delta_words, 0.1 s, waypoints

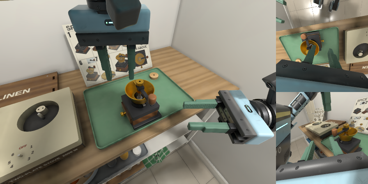R 125 227 143, -99 13 8, 8 -2 100, 46. L -40 152 203, 0 100 0, -100 0 -9, 38. Base. Head -2 46. Camera 419, 0 72 69, 100 0 0

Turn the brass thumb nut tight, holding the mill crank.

R right 0 tipaway 0 L left 9 up 5 near 15 tipaway 0 B500500500 E500499
